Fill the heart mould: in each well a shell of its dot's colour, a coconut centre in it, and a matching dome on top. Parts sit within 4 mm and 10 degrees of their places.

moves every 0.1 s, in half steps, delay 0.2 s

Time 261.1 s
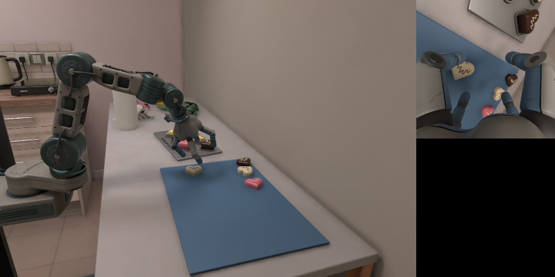C522 R487606495531588537594465503107t500437657i563500658m500563658r437500657e400528457

R483510501497436503500
R483514501497440503500
R486518501496448502500
R489522501497460500500
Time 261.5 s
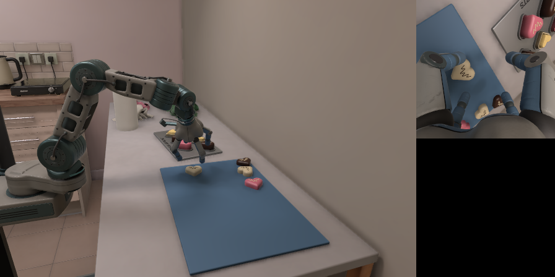C522 R482608496510589545582467547107t500437657i563500658m500563658r437500657e412533454

R492522501500474500500
R496514499500488500500
hold
hold
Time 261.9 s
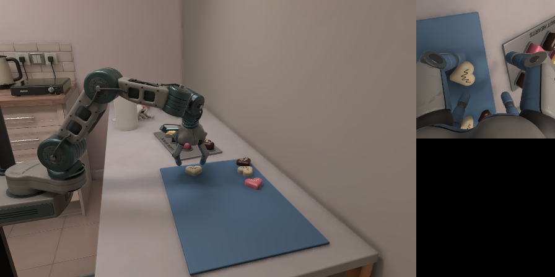C522 R479612496496590544564469570107t500437657i563500658m500563658r437500657e420539453

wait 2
R505504510
R511510518502498501500
R516522519
R512532513
